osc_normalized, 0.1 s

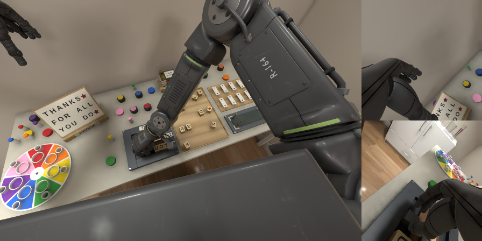R 302 88 46, -1 3 -100, -19 98 3, 24, tips 13 20 105, 20 58 106, 5 57 106, -8 36 47, -19 35 43. L 482 260 393, 0 0 -100, -100 0 0, 81, tips 13 10 103, 18 -89 104, 3 -90 105, -11 -90 102, -24 -88 86. Base. Head -13 61. Camera 117 -12 589, 47 -11 -88, -22 -98 0

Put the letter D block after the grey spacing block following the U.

[0.000, 0.000, 0.096, 0.000, 0.000, 0.000, 0.18, 0.000, 0.000, 0.000, 0.000, 0.000, 0.000, 0.000, 0.000, 0.000, 0.000, -0.009, 0.021, 0.006, -0.007, 0.020, 0.000, 0.000, 0.000, 0.000, 0.000, 0.000, -1.00, 0.000, 0.000, 0.000, 0.000, 0.000, 0.000, 0.000, 0.000, 0.000, 0.000, 0.000, 0.000, 0.000, 0.000, 0.000, 0.000, 0.000, 0.000, 0.000, 0.000]
